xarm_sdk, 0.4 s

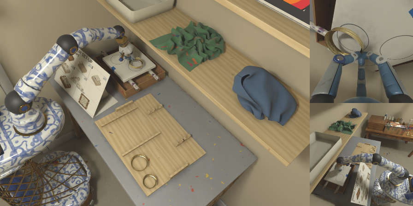R 753 97 146, 37 2 -93, -8 100 -1, 0, tips 0 -9 146, 6 4 146, -6 4 146. Base. Camera 52 -883 1185, 44 45 -78, 77 -63 8
arm.set_servo_cartesian([753.1, 97.5, 145.6, -179.5, 21.5, -175.2])
arm.set_gripper_position(0)
arm.move_thumb(0.0, -8.8, 146.0)
arm.move_index(5.8, 4.2, 145.8)
arm.move_middle(-5.6, 3.6, 145.9)
base.move(0.0, 0.0, 0.0)

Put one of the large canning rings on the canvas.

arm.set_servo_cartesian([756.8, 101.3, 139.6, -179.7, 21.7, -175.1])
arm.move_thumb(0.0, 1.3, 140.9)
arm.move_index(-6.8, -4.1, 137.1)
arm.move_middle(6.5, -3.8, 137.4)
base.move(0.0, 0.1, 0.0)
